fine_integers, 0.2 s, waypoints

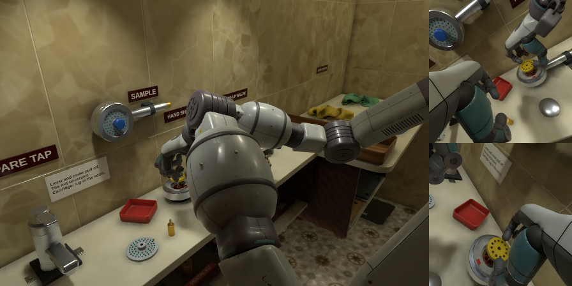R 825 162 876, 0 6 -100, 83 56 3, 26, tips 24 26 134, 25 89 135, 9 56 80. L 687 282 953, -1 1 -100, -100 -1 1, 19, tips 24 -30 133, 25 -86 136, 8 -54 93. Camera 226 749 1348, 55 -73 -39, -80 -60 -2
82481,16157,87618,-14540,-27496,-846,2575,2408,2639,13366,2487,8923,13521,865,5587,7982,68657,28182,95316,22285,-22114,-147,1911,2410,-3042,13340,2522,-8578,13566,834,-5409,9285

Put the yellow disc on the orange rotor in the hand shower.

82481,16142,87018,-14539,-27500,-830,1052,2457,3228,13218,2570,8440,13387,863,5588,7972,68667,28184,95290,22284,-22111,-151,1896,2419,-3055,13337,2524,-8584,13561,836,-5426,9239
